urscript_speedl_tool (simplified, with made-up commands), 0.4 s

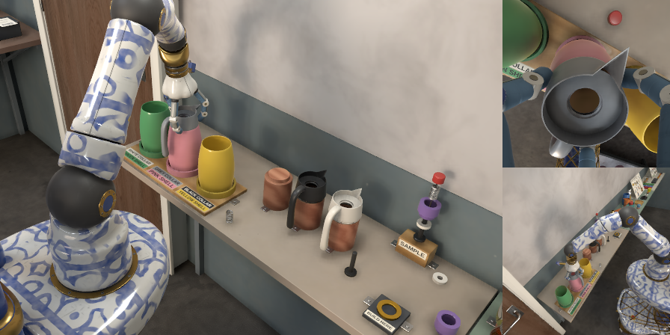R -153 683 1203, 8 99 11, 70 2 -72, 71, tips 0 -45 146, 36 21 145, -38 24 146. Base. Camera 853, 3 57 82, 100 -5 0

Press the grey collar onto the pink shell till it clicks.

speedl(in_tool([0.008, -0.002, -0.051, 0.00, 0.00, 0.00]), a=5)
rq_move(153)
set_thumb([0.000, 0.000, 0.000])
set_index([0.000, 0.000, 0.000])
set_middle([0.000, 0.000, 0.000])
set_base([0.000, 0.000, 0.000])
